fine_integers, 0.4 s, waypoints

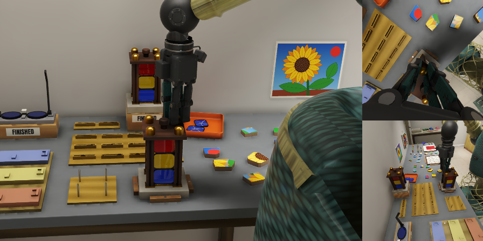R 584 193 975, 0 1 -100, -94 -33 0, 16. Base. Camera -481 383 1426, 90 -17 -40, -17 -98 3
58362,19308,97478,-25604,18167,94,1633,0,0,0

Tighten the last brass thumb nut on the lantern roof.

58349,19389,97496,-18444,25468,-35,762,69,6,1
